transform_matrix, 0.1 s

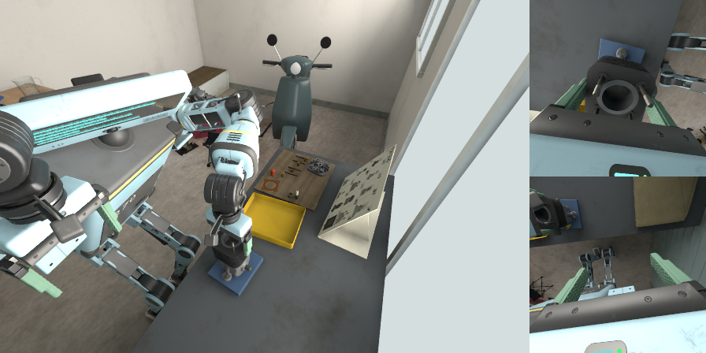R 335 -272 1125, 0 0 -100, 0 -100 0, 110. L 472 -47 896, 0 0 -100, -98 22 0, 93. Base. Camera 677 -371 1484, -24 70 -67, 95 33 0
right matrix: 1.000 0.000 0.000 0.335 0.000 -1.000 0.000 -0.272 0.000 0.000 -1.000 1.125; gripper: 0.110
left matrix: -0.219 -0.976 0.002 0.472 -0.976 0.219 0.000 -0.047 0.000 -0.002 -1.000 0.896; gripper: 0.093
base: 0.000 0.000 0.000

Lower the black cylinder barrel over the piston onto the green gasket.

right matrix: 1.000 0.000 0.000 0.336 0.000 -1.000 0.000 -0.272 0.000 0.000 -1.000 1.125
left gripper: 0.108
